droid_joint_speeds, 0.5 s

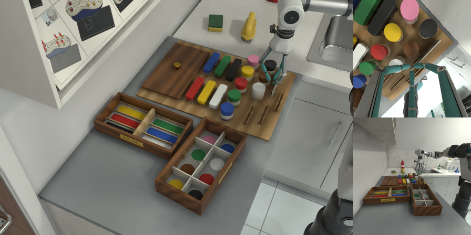R joints 112 110 -108 121 -95 94 9, 276 -471 82, 1 1 -100, -100 -4 -1, 14, tips 0 -13 200, 12 7 200, -12 7 199. Torso joints 415. Base. Camera 301 682 1087, 20 -64 -74, -96 -29 0

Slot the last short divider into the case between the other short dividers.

[-0.03, 0.14, 0.05, -0.19, -0.04, 0.00, -0.08, 0.91, 0.000, 0.000, 0.000, 0.000, 0.000, 0.000, 0.000, 0.000, 0.000, 0.000, 0.000, 0.000, 0.000]
